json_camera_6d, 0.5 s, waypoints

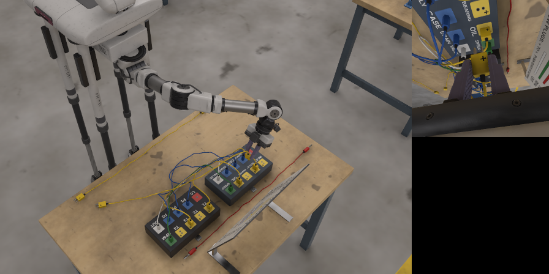R 183 71 1822, -37 80 46, 70 57 -43, 23. Base. Camera 1649, 1 -64 -77
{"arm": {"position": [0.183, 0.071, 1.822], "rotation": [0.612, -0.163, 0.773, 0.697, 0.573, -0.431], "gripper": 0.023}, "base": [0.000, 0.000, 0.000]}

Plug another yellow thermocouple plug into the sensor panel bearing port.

{"arm": {"position": [0.209, 0.144, 1.862], "rotation": [0.595, -0.089, 0.799, 0.697, 0.551, -0.458], "gripper": 0.000}, "base": [0.000, 0.000, 0.000]}
